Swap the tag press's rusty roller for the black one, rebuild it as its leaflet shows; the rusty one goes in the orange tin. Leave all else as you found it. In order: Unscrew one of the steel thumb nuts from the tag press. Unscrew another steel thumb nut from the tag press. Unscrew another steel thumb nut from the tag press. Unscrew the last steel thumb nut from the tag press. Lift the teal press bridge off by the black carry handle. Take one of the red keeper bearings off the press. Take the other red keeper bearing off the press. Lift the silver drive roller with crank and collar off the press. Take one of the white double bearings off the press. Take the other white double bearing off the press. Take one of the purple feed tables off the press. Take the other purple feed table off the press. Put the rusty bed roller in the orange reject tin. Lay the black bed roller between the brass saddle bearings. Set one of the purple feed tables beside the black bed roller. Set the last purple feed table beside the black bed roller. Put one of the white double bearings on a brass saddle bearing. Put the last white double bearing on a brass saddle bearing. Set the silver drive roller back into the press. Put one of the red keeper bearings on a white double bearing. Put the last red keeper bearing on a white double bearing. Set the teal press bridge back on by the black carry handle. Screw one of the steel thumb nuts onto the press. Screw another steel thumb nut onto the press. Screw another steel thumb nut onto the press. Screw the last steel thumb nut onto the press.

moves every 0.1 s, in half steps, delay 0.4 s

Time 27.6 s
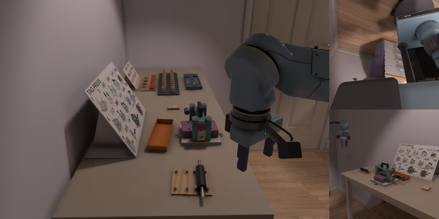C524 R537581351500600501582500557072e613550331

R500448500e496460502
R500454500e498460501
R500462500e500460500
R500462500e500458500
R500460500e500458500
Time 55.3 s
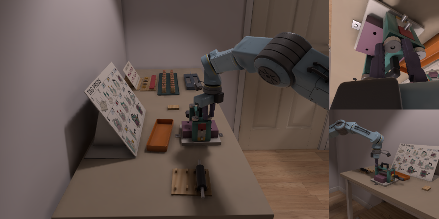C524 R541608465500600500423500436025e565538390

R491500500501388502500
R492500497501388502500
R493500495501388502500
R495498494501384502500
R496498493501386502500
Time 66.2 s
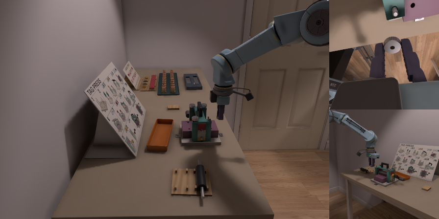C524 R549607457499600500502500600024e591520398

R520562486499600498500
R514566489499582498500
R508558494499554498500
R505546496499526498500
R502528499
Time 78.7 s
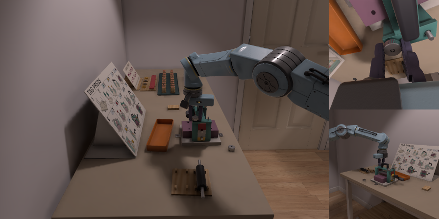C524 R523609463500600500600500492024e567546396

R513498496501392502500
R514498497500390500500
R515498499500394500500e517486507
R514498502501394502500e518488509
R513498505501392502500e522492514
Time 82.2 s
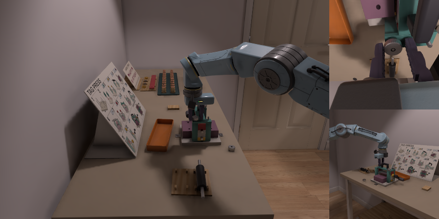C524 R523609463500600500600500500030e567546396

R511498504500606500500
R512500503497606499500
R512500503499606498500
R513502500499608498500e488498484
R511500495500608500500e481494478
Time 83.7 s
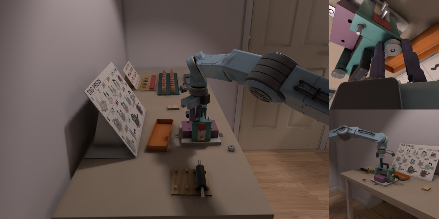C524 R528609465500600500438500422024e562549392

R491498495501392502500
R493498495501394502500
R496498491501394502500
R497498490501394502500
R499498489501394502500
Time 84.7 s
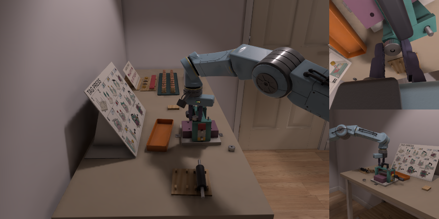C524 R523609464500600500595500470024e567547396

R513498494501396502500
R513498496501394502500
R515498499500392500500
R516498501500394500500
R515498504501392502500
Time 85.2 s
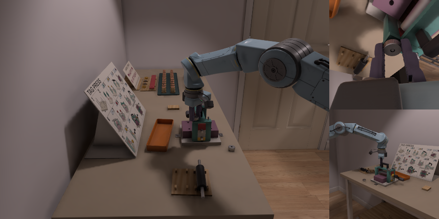C524 R524609461500600500568500573024e571541397

R514498506501394502500
R512498507501396502500e516498510
R512498510501398502500
R510498511501396502500
R508496512501402502500
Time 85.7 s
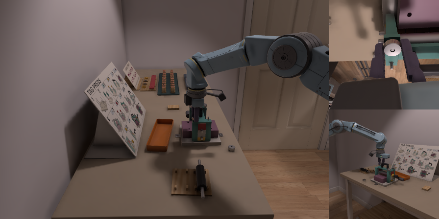C524 R527609460500600500473500596024e576537400

R504496509501434502500
R503496505501472502500
hold
hold
R504496503501502502510
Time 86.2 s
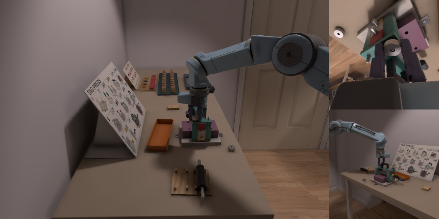C524 R529609462501600500406501533024e580538403

R504496503501510502506
R500500496501544502500
R497502490500578500500
R497500488499596498500
R493500490499604498500
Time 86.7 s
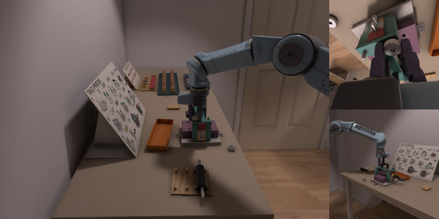C524 R529609462501600500402501520024e581539403

R489500492499604498500
R488500495499606498500
R488500497499604498500
R487502500500608500500
R486500503500608500500
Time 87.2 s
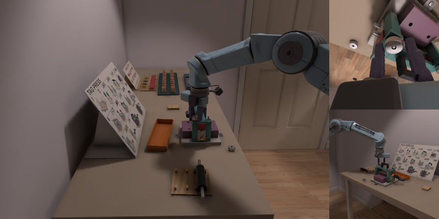C524 R529609461500600500438500578030e579536401

R487500506499606498500
R488500508499608498500
R492502511499608498500
R495502512499608498500
R495502513499608498500
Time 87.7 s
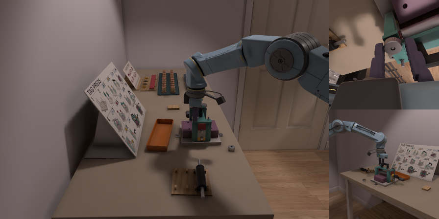C524 R525609460499600500533500594030e573538397

R498502514499606498500
R503502514499608498500
R503500512499608498500
R506500513499606498500
R508500512500608500500
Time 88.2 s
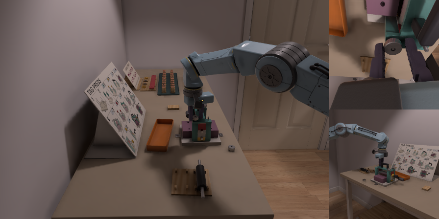C524 R523609462500600500595500531030e568545396

R511502508500608500500
R512500505497608499500
R513500505497608499500
R512502503500608500500
R513500498502606499500
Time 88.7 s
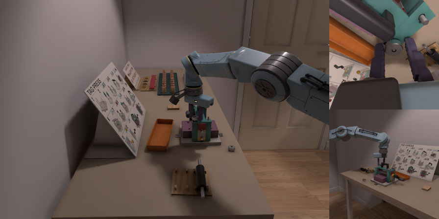C524 R524609466500600501570500428030e567550397

R511500495499606498500
R510500493499608498500e479498479
R507500492499590498470e481500478
R502500495500548500500
R500500500500496500500
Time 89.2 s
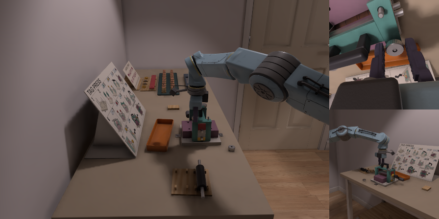C524 R527609467500600500485500401030e565549395

R495500504501442502500
R492500506501406502500
R491500504501394502500
R490500503501390502500
R491500500501390502500
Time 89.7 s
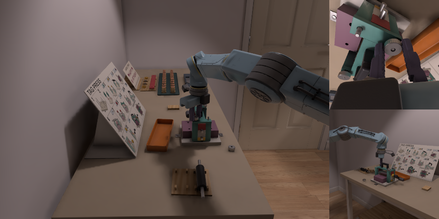C524 R528609465500600500426500433025e561549391

R492500497501394502500
R494500496501394502500
R495500494501392502500
R496500493500390500500
R497500490502392499500
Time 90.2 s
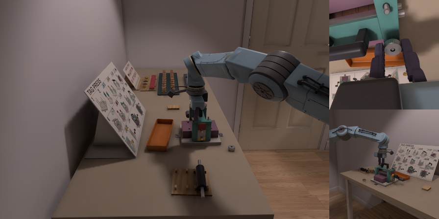C524 R526609466500600500513500401024e565549395

R500500491503392501500
R502500490501394502500
R505500491501390502500
R507498492501394502500
R509498491501394502500
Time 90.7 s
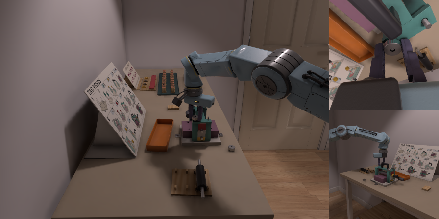C524 R523609465500600500587500450024e567548397

R511498495501394502500
R513498496501392502500
R514498497501392502500
R515498499501392502500
R514498502501392502500
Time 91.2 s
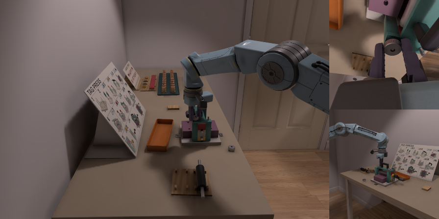C524 R523609462500600500589500546024e570542397

R515498504501392502500
R514498506501394502500
R513498509501396502500
R510498511501398502500
R508498512501398502500
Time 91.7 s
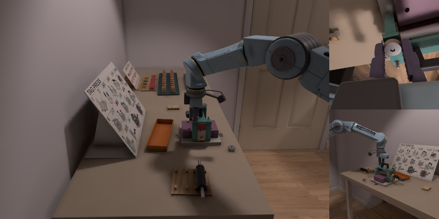C524 R526609460500600500496500600024e575538399

R506498513501398502500
R505498511501428502500
hold
R502498504501496502500
hold
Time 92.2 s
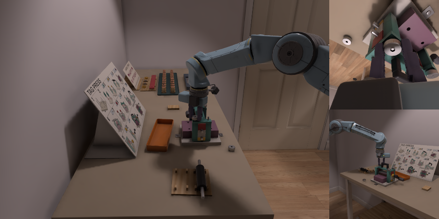C524 R529609461501600500414501551024e580538403

R502498504501500502510
R502498504501500502505
hold
hold
R499500498500502500500
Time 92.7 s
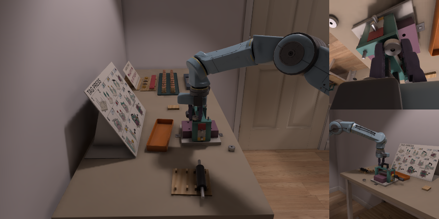C524 R529609462501600500402501521024e582539404

R500500496500530500500
R500500491500570500500
R497500490500594500500e484486481
R493500490499602498500
R488500490499602498500
R488500495499606498500
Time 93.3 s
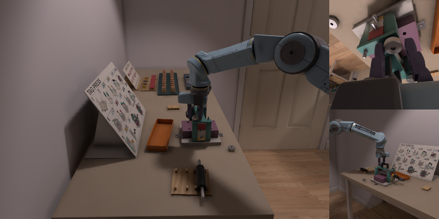C524 R529609462500600500405500530029e582538404

R489500496499606498500
R488500497499608498500
R487500502499606498500
R487502504499606498500
R488502508499608498500
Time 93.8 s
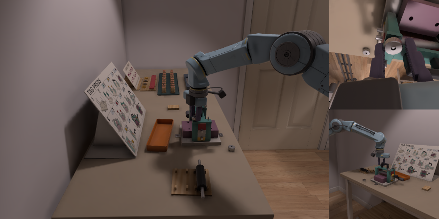C524 R527609460500600500467500594029e577536399

R491502509499606498500
R493500512501608497500
R495502513499608498500
R498502514499608498500
R502502513499606498500
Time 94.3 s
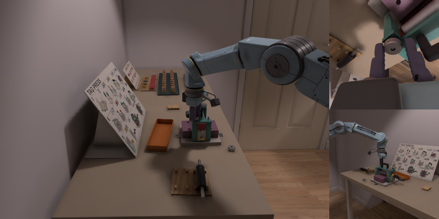C524 R524609461500600500564501577029e571541397

R504502513499606498500
R506500513500606500500
R508500512499608498500
R509500509499606498500
R510502506499606498500
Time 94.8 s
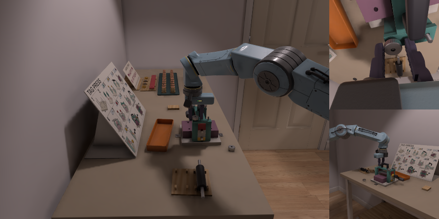C524 R523609464500600500599500486029e567547397

R511500504500606500500
R512500503500608500500
R513500500499608498500
R513500498499606498500
R510500493499606498500e481496478
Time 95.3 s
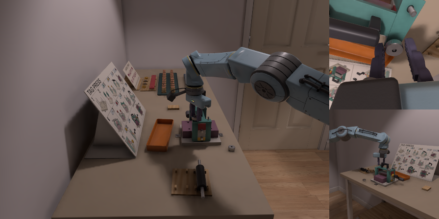C524 R525609466500600500549500413029e566550397

R509500491500598500470
R504500494500562500500
R499500498500514500500
R497500504500458500500
R495500507501414502500
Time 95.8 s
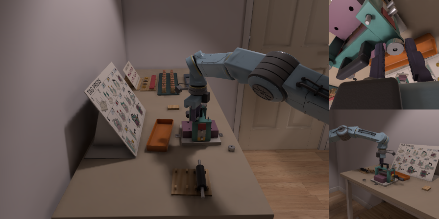C524 R528609466500600500452500412029e563549393

R492500506501396502500
R491500504501390502500
R492500502501392502500
R491498500501392502500
R492498497501394502500
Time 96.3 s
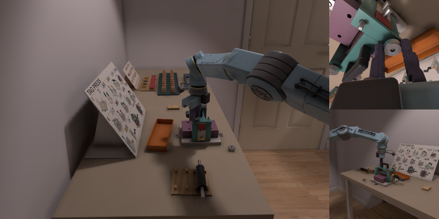C524 R528609466500600500447500415024e563549393

R493498495501392502500
R495498494501390502500
R498498492501392502500
R500498491501394502500
R502498490501392502500
